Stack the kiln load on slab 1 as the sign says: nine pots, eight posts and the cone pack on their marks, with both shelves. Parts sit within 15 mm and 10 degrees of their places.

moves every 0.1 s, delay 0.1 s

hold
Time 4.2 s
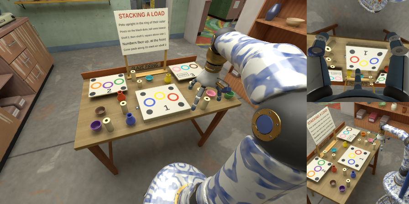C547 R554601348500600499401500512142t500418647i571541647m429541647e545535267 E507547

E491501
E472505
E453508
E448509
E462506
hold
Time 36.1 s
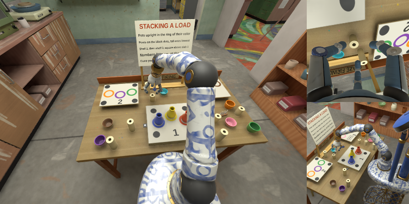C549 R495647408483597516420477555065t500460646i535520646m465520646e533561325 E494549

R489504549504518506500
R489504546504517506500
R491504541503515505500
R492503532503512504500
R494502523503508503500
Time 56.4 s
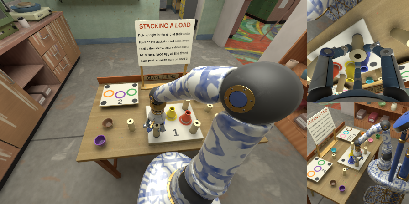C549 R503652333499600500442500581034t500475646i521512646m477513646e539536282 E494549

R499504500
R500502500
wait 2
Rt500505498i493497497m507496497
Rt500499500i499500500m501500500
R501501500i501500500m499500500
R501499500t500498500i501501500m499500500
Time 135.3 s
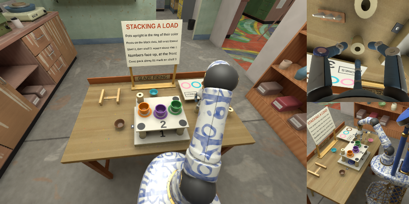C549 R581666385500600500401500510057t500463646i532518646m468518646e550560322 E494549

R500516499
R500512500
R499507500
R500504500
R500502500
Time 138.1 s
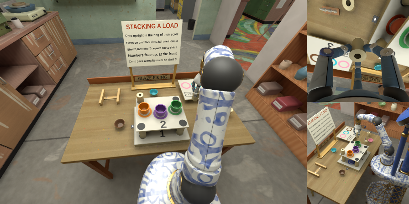C549 R566635384500600501401500510034t500475646i521511645m478513646e540548310 E494549

R450485497
R450491498
R457500499
R468510498
R480516499
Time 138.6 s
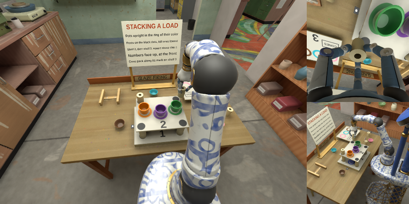C549 R539629383500600500401500510034t500475646i521511645m478513646e531544304 E494549

R492516500
R498512500i487494495m514489493
R500508500
R500504499
hold
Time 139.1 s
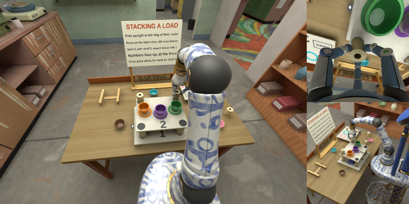C549 R535635382500600500401500510034t500474646i521512646m477513646e530545306 E494549

R501500500
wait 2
Rt500506498i494497498m507495497
R500499500t500501500i499500500m501500500
Rt500499500i501500500m499500500
R500497500t500498500i501501500m499500500
R500489500t500498500i502501500m498501500
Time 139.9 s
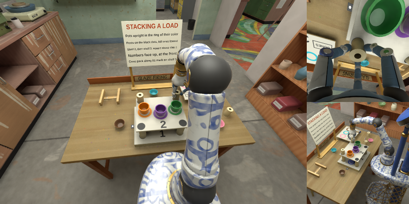C549 R536635382500600500401500510038t500472646i522512646m475514647e530545305 E494549

R502480500t500497500i502501500m498501500
R509471499t500492500i508505500m493504500
R518467499t500492500i508505500m493504500
R532474498i507505500
R544487498
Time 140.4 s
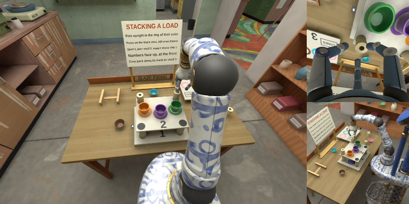C549 R541622382500600500401500510053t500465646i529517646m469517647e532543303 E494549

R551500498t500499500i502501500m499501500
R553510497
R552516497
R551519497e514509512
R551520498500500499500
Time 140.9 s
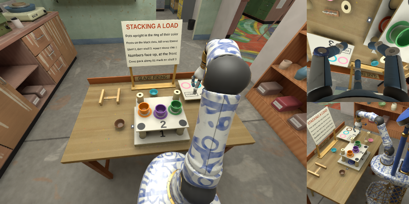C549 R567625381499600500401499510057t500463646i532518646m468518647e540545305 E494549

R550520497
R551520497
R551521497
R550522498
R549522498
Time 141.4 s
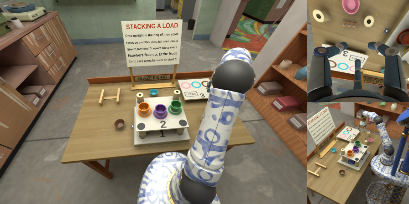C549 R594636379500600500401500510058t500463646i532518646m468518647e551552312 E494549

R549523497
R549524497
R549525498
R547526498
R542528498
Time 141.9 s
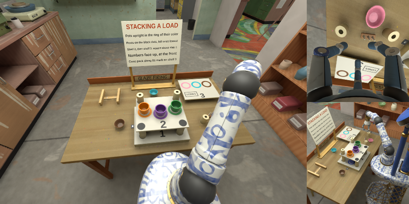C549 R622651378499600500401499510058t500463646i532518646m468518647e570568320 E494549

R536528498
R525523499
R515518500
R507512500
R503507500
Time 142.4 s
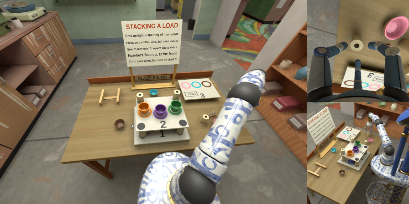C549 R634661378499600500401500510058t500463646i532518646m468518647e578578322 E494549

R500503500
R500501500
hold
hold
R499505500
R499511500
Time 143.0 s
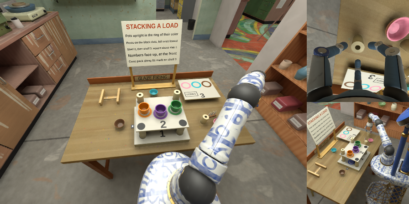C549 R635663378500600500401500510058t500463646i532518646m468518647e579580322 E494549

R499517500
R500519500
R500516500
R500512500
R500507500
